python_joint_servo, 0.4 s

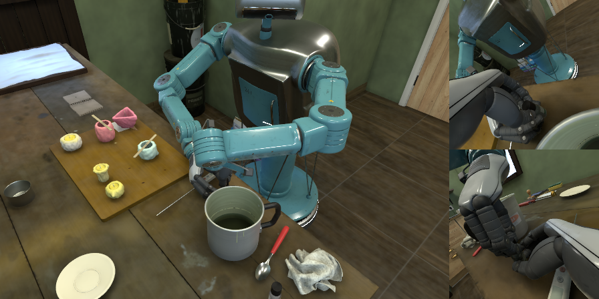R joints 85 2 -82 78 55 -21 85, 557 244 20, -31 85 -42, 94 34 0, 16, tips 15 31 124, 23 62 125, 6 62 125. L joints 116 40 -95 69 131 -104 -108, 557 247 56, 0 -2 -100, 77 63 -1, 12, tips 16 -33 124, 24 -62 125, 7 -58 125. Torso joints 105. Camera 962 713 656, -51 -59 -62, -76 65 1
right.servo_j([1.487, 0.038, -1.435, 1.359, 0.956, -0.369, 1.480])
right.gripper.move(0.016)
right.move_thumb(0.015, 0.031, 0.124)
right.move_index(0.023, 0.062, 0.125)
right.move_middle(0.006, 0.062, 0.125)
left.servo_j([2.024, 0.699, -1.654, 1.196, 2.278, -1.808, -1.881])
left.gripper.move(0.012)
left.move_thumb(0.016, -0.033, 0.124)
left.move_index(0.024, -0.062, 0.125)
left.move_middle(0.007, -0.058, 0.125)
torso.move(0.105)

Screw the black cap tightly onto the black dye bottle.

right.servo_j([1.488, 0.038, -1.436, 1.358, 0.960, -0.367, 1.478])
right.gripper.move(0.002)
right.move_thumb(0.018, 0.061, 0.112)
right.move_index(0.021, 0.046, 0.119)
right.move_middle(0.005, 0.048, 0.119)
left.servo_j([2.172, 0.471, -1.938, 1.163, 2.166, -2.014, -2.660])
left.gripper.move(0.000)
left.move_thumb(0.016, -0.043, 0.121)
left.move_index(0.023, -0.055, 0.123)
left.move_middle(0.006, -0.054, 0.124)
